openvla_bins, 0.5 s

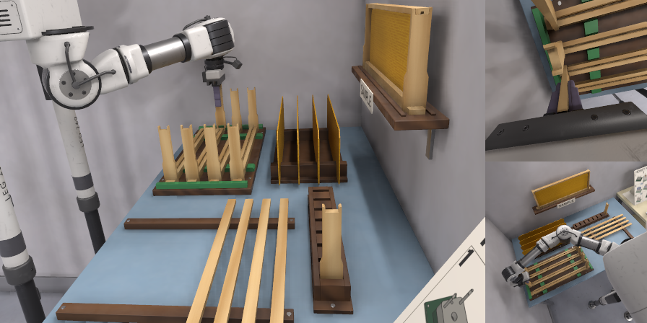R -86 -210 1456, 8 93 36, -12 37 -92, 9. Base. Camera 458, -7 -93 -36

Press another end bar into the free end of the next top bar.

128 142 131 128 128 127 1 128 128 128
